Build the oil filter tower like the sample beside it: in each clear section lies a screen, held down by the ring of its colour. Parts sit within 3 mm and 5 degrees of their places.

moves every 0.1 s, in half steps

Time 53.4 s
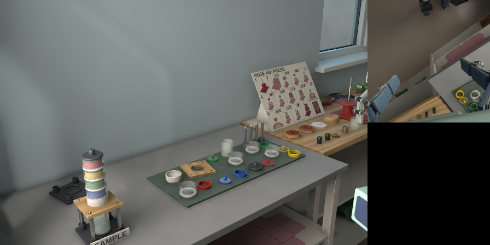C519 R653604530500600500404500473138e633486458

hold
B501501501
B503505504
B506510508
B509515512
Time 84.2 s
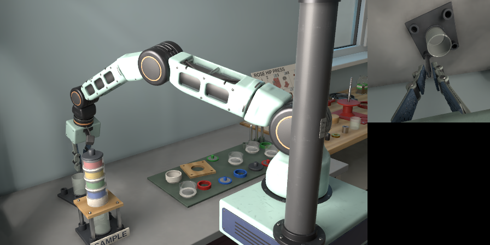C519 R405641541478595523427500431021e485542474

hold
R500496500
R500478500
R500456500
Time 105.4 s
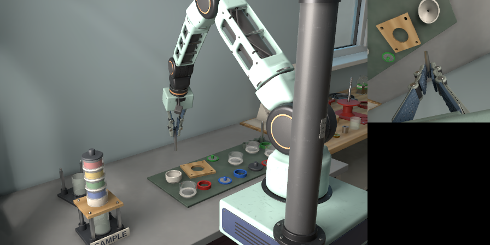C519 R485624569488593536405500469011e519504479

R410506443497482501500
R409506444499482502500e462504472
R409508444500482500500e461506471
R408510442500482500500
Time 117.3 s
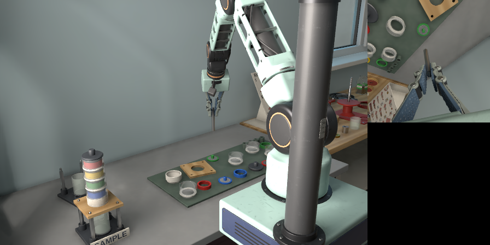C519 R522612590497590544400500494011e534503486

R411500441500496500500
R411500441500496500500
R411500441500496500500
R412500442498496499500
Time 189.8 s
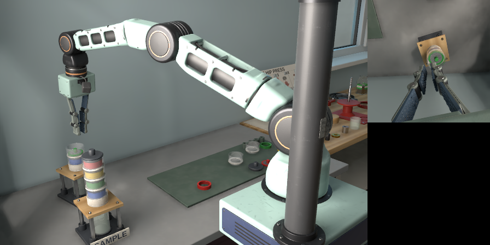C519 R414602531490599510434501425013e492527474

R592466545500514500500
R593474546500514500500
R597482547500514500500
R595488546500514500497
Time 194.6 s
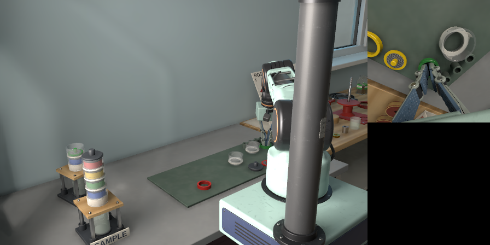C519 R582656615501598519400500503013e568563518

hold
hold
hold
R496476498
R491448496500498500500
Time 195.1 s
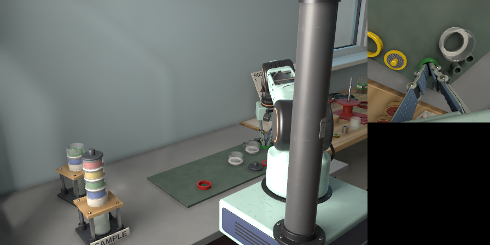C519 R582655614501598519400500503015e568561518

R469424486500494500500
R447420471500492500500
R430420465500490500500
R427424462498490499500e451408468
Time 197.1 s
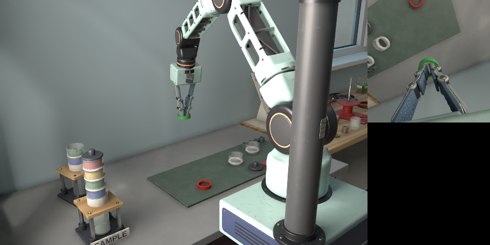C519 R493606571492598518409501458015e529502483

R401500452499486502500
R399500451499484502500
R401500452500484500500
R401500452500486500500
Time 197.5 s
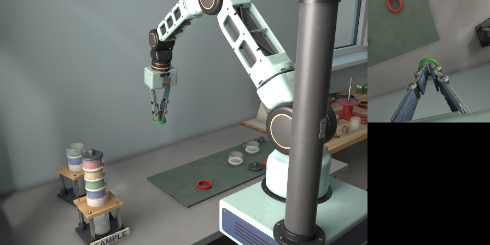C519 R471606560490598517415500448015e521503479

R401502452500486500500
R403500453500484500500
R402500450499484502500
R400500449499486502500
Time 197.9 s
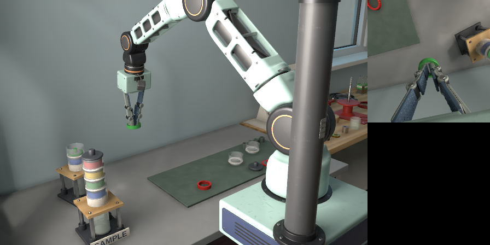C519 R450606549489598515421500438015e512507476

R399500451500486500500
R401500452500484500500
R401500452499484502500
R403500453501486503500
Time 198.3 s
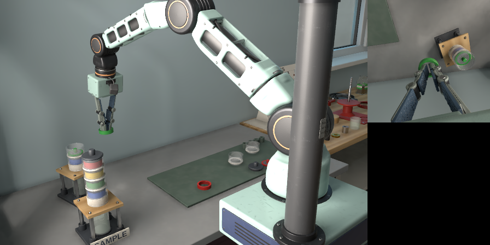C519 R428606538487598513429500430015e502514474

R401500452502486501500
R405502454500486500500
R428514465500488500500
R456524480
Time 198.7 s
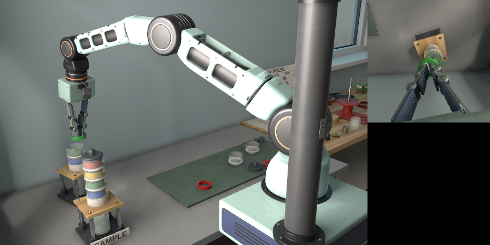C519 R409607529486598512436501423015e491526472

R480518491501498503500
R494508499
R502502501
R502504501
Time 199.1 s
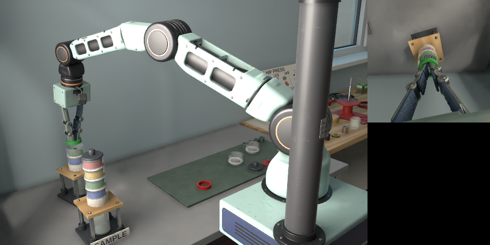C519 R406610527485598513437501423015e490528472

R500502500
hold
hold
R500506500
R501514498503500499500
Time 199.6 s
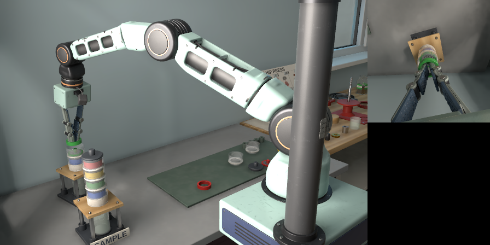C519 R406610527485598513437500423015e490528472

R501518498
R500514500
R500516500
R501518498
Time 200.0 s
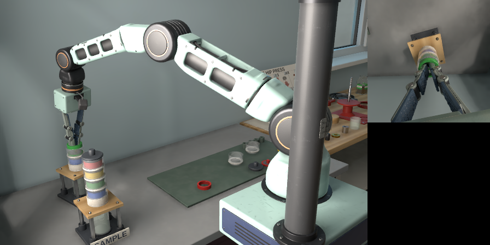C519 R406614527486598514437502423015e490528471

R501514498
hold
hold
hold
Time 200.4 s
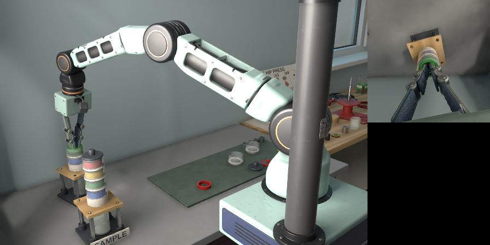C519 R407616527486598514437502423015e489529471

R500500500500500500491
R500500500500500500491
R500500500500500500492
R500500500500500500493
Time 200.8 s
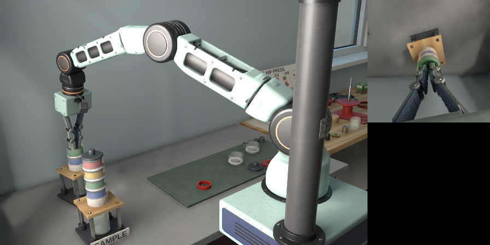C519 R407616527486598514437502423007e489529471

hold
hold
R500498500500500500514
R500488500
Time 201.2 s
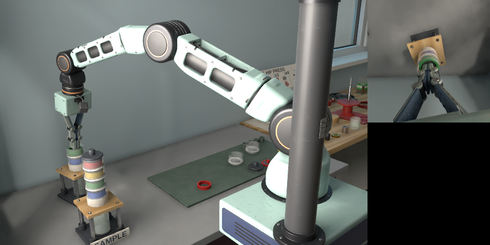C519 R407615527486598514437502423000e489528471

R500472500500500500540
R500464500500500500540
R500468500500500500533
R500480500
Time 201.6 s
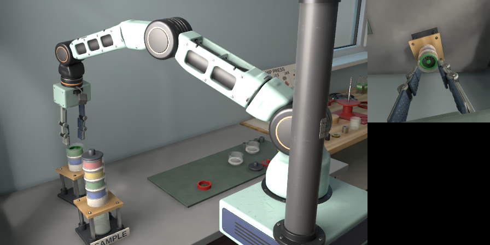C519 R407608527485598514437502423050e490527471

R500492500
hold
hold
R522500510
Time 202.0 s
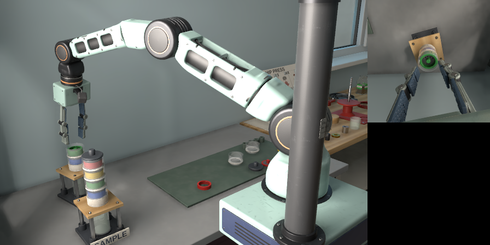C519 R407608527485598514437502423050e490527471

R545500521500500500503
R573498534
R587500540498500499503
R594500544
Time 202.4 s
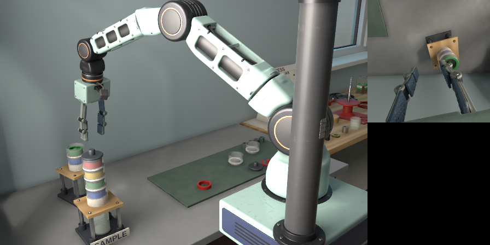C519 R423608535485598513437501423054e499517473

R595500546
R595500546
R596500545498500499504
R594500544
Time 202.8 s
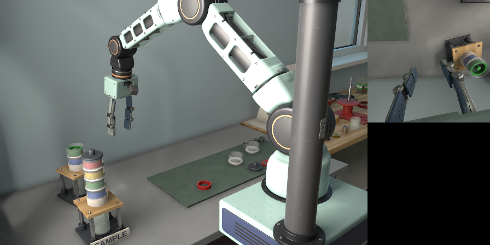C519 R444608545485598513437501423058e511509477

R595500546
R593500546
R596500545500500500503
R596504545
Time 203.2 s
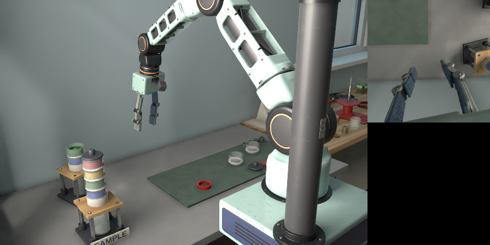C519 R465608555485598513437500422061e521504480

R595506546
R593510546
R593514543
R593518546
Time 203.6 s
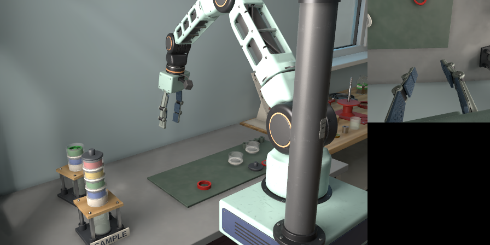C519 R486611565485598513437501422061e531503485

R593522546498500499503
R592526545
R591528542
R591530542
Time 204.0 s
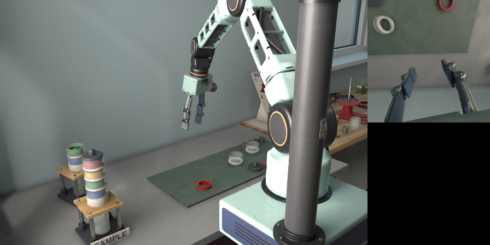C519 R506616575485598512437500422064e540506491

R590534544e530524530
R590538544
R588538543
R588536543
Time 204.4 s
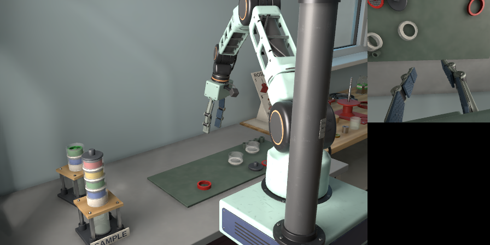C519 R526624584485598512437500422064e548512499

R588536543500500500503
R586536542
R588538543
R589538541
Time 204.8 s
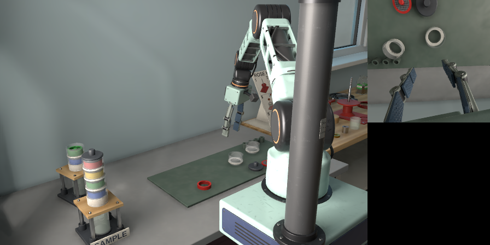C519 R545633594485598512437499422067e558522506

R591538542
R590536544
R583536541
R559538530
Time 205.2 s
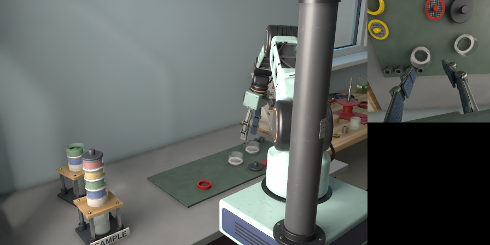C519 R564641602485598512437499422067e567537512

R534534518
R512520508
R504506502
hold
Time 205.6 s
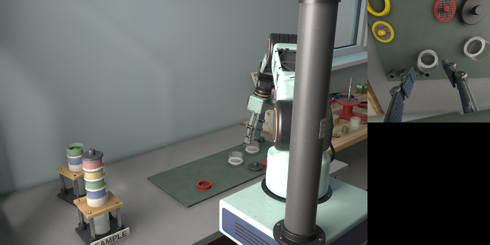C519 R566644604485598512437500422067e570543514

hold
R500516500
R500532500
R500536500
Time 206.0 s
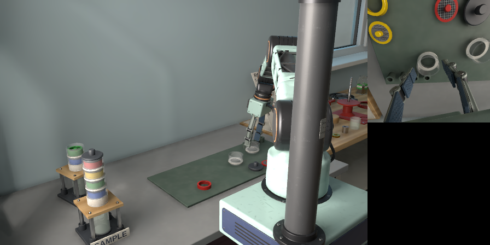C519 R566649604485598512437500422067e570544515

R500530500
R501520498
R500510500
R500504500
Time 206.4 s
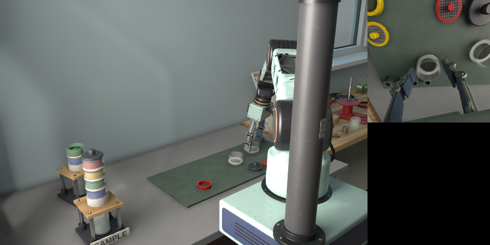C519 R566652604485598512437500422067e570547515

hold
R500500500500500500487
R500500500
hold
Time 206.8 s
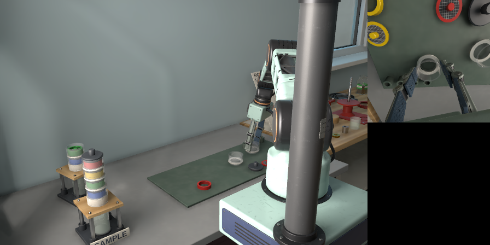C519 R566653604485598512437500422057e570547515

hold
hold
hold
R496474498
R487448494
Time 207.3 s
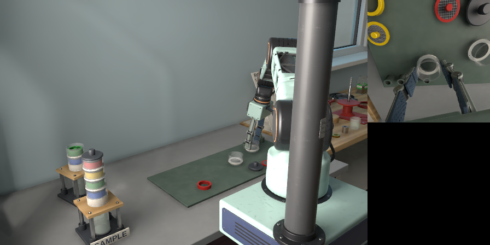C519 R566649604485598512437500422057e570546515

R460436481
R434440467
R417444461
R412448457
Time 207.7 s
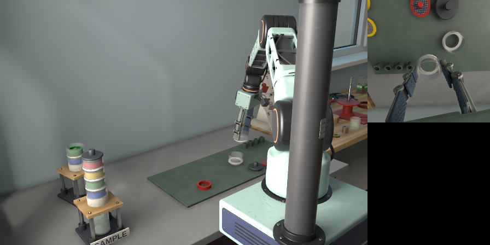C519 R551636596485598513437500422057e563530510

R408452455
R409454458
R411454459
R410452456
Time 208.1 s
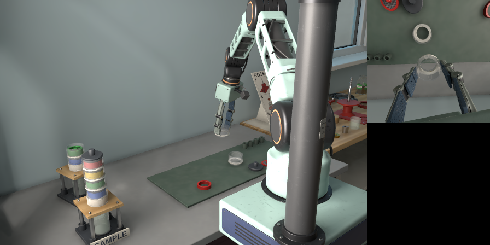C519 R531626587485598513437501422057e553517502

R410452456
R409452458
R409454458
R410454456
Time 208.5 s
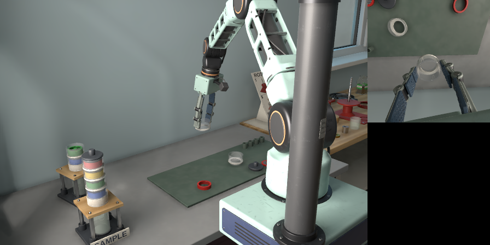C519 R511616577485598512437500422057e544508494

R408456455
R407460457
R406466456
R404470455
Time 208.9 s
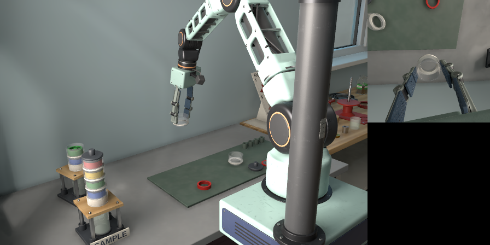C519 R491607568485598512437500422057e536503486

R404476455
R402480455
R400484454
R400488454
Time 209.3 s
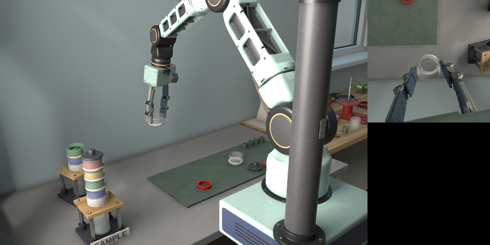C519 R472603559485598512437500422057e526502481

R400494454
R401498452
R401500452
R400500454
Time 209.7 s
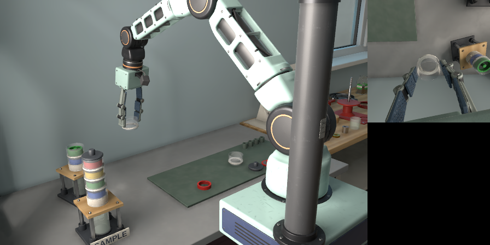C519 R447602547485598512437500422057e516506478

R400500454
R400500454
R398500453
R400500454
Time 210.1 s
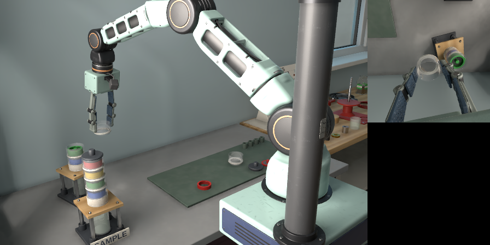C519 R425602537485598511437500422057e504513475

R400500454
R406502456
R429514467
R458522481
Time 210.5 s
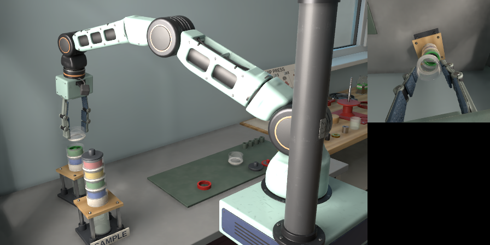C519 R408604528486598511437500422057e492526473

R482518492
R494508499
R500504500
hold
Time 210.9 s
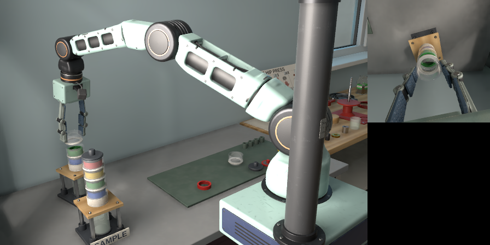C519 R406606528485598511437500422057e490528472

R500500500502500501500
hold
hold
hold
R502508501
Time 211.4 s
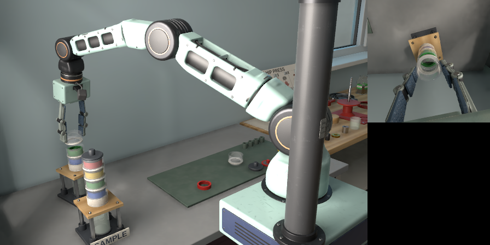C519 R406606528485598512437500422057e491527472

R503514499501500503500
R503516499
R500512500
R500512500
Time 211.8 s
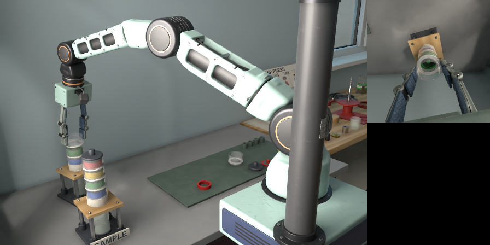C519 R406609527484598513437500422057e491526472

R500510500
R501504498
hold
R500502500
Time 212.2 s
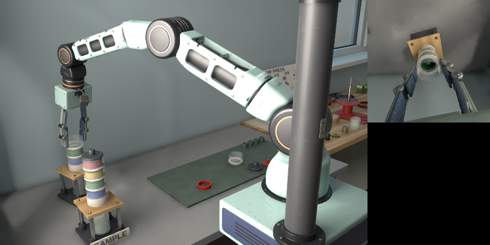C519 R406611527484598513437500422057e491526472

hold
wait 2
R500502500498500499511
hold
R500502500500500500500
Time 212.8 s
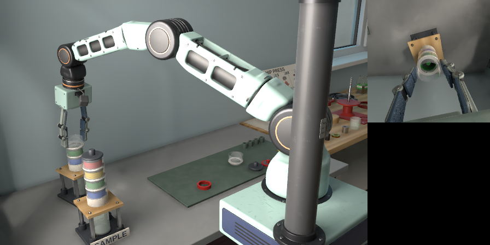C519 R407611527484598512437499422065e491527472

hold
R500486500
R500466500
R513448506500502500500
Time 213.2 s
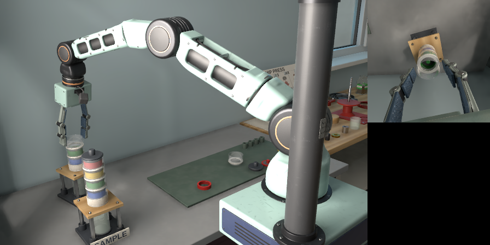C519 R407608527484598512437500422068e491526472

R537446515500504500500
R565460526500506500494
R588482534500506500500
R599500539498506499491
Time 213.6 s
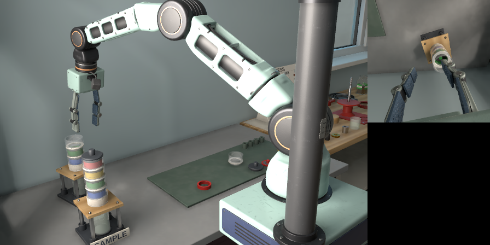C519 R419599532484598514434500425062e500514472

R602506541498508499500
R600506540501508498496
R602506541501508498500
R602506541498508499496
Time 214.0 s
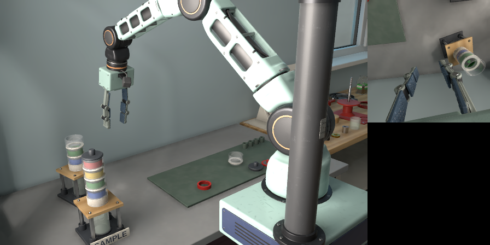C519 R442601541485598514430500429054e512505473

R602508541498508499500
R602508541499508497496
R599508539501508498500
R600508540500508500496
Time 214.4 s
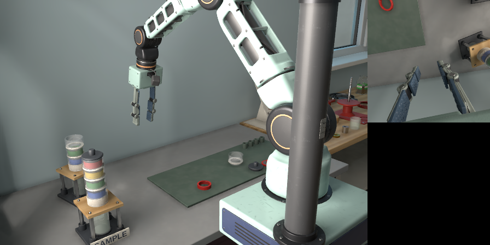C519 R464602550486598515426500433046e522500475

R602508541500508500500
R600510540499508497497
R599512539499508497500
R600516540500508500497
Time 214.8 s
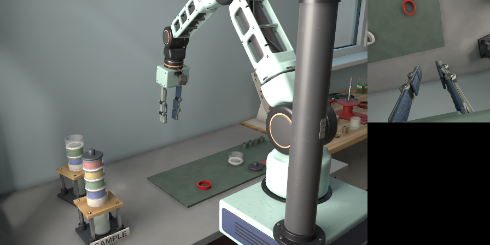C519 R486604559488598515422500438038e531498478

R600518540500508500500
R600522540500508500500
R599526539500508500500
R599528539501508498496
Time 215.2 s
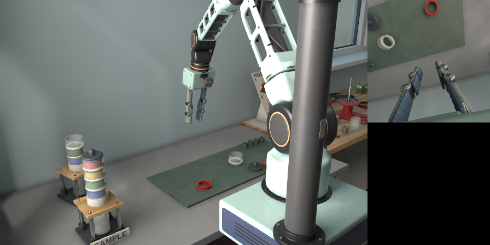C519 R508609568488598516418499442035e540499483

R598530541501508498500
R594532539500508500500
R595536537500508500500
R595538537501508498500
